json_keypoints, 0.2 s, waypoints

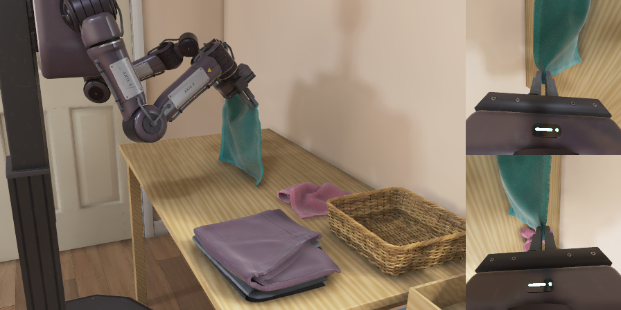R 557 -118 280, 62 0 -78, 78 0 62, 5. L 557 121 279, 61 0 -79, -79 0 -61, 7. Base. Camera -92 -1454 623, 38 87 -33, 92 -40 1
{"right": {"points": [483.0, -118.4, 374.0, 547.6, -118.4, 272.1, 567.1, -118.3, 287.5]}, "left": {"points": [483.4, 120.2, 373.5, 546.1, 120.8, 270.3, 567.7, 120.8, 287.1]}, "base": [0.0, 0.0, 0.000]}

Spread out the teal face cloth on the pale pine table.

{"right": {"points": [465.8, -119.0, 359.0, 531.2, -118.8, 257.8, 549.0, -118.8, 271.8]}, "left": {"points": [466.5, 121.2, 359.0, 530.1, 121.8, 256.4, 550.0, 121.9, 271.8]}}
